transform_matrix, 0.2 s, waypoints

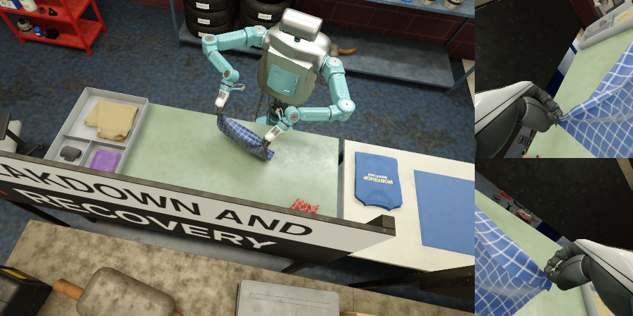R 562 -191 277, 14 0 -99, 99 0 14, 0, tips 15 48 121, 26 53 124, 4 56 124. L 611 136 281, 14 -5 -99, -95 29 -15, 0, tips 11 -50 120, 23 -52 124, 4 -57 126. Base. Camera 1387 331 1585, -42 -20 -89, -51 86 5
right matrix: -0.002 0.990 0.139 0.562 1.000 0.002 -0.001 -0.191 -0.001 0.139 -0.990 0.277; gripper: 0.000; thumb: 0.015 0.048 0.121; index: 0.026 0.053 0.124; middle: 0.004 0.056 0.124
left matrix: -0.294 -0.946 0.138 0.611 -0.956 0.290 -0.050 0.136 0.008 -0.147 -0.989 0.281; gripper: 0.000; thumb: 0.011 -0.050 0.120; index: 0.023 -0.052 0.124; middle: 0.004 -0.057 0.126
base: 0.000 0.000 0.000

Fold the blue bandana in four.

right matrix: -0.003 0.985 0.172 0.583 1.000 0.002 0.003 -0.194 0.003 0.172 -0.985 0.257; thumb: 0.020 0.072 0.107; index: 0.019 0.037 0.115; middle: 0.005 0.047 0.119
left matrix: -0.295 -0.940 0.174 0.632 -0.956 0.289 -0.059 0.133 0.005 -0.183 -0.983 0.260; thumb: 0.019 -0.072 0.108; index: 0.020 -0.034 0.114; middle: 0.005 -0.044 0.119
